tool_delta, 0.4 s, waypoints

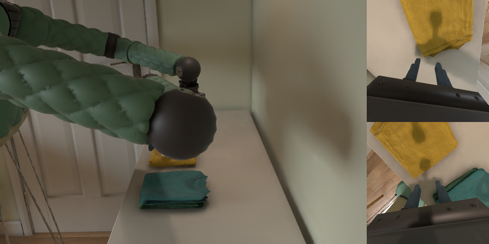R -109 465 1054, 1 100 10, 88 4 -46, 38. L 4 453 1244, 0 100 8, -82 -4 56, 38. Base. Camera 1314, -2 34 94, 100 5 0

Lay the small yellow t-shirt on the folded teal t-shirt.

R498488508502502550500 L526466500498497551500 B500500500
